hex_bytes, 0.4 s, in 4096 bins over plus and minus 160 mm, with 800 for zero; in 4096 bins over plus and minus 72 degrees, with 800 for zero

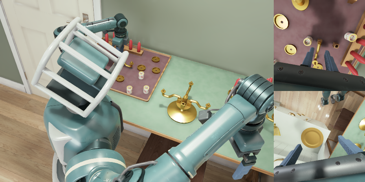R 247 567 356, 0 100 0, -20 0 98, 110. L -54 945 1233, -1 100 1, 39 0 92, 32. Base. Camera 1040, 3 71 70, 100 -4 0

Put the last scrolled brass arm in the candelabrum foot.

8008008008008008000007FE7FF93C800800800B5B800800800
